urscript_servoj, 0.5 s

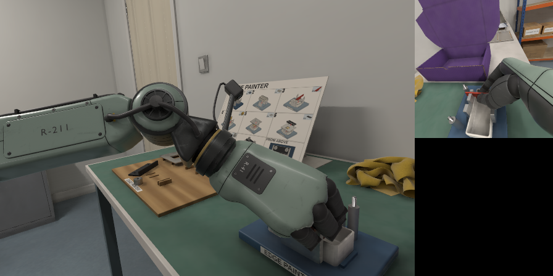R joints 37 18 79 -27 -50 94, 619 -464 67, 68 -17 -71, -28 -96 -4, 0, tips 20 46 149, 22 66 151, 8 54 76, -13 51 67. Torso joints 677. Camera 310 -566 251, 68 70 -20, 71 -70 -7
servoj([0.6411, 0.3151, 1.3817, -0.4741, -0.8668, 1.6490])
rq_move(255)
set_thumb([0.020, 0.046, 0.149])
set_index([0.022, 0.066, 0.151])
set_middle([0.008, 0.054, 0.076])
set_ring([-0.013, 0.051, 0.067])
set_torso([0.677])

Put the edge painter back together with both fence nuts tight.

servoj([0.6411, 0.3151, 1.3805, -0.4740, -0.8662, 1.6498])
rq_move(242)
set_thumb([0.020, 0.039, 0.149])
set_index([0.021, 0.074, 0.150])
set_middle([0.008, 0.053, 0.080])
set_ring([-0.013, 0.049, 0.074])
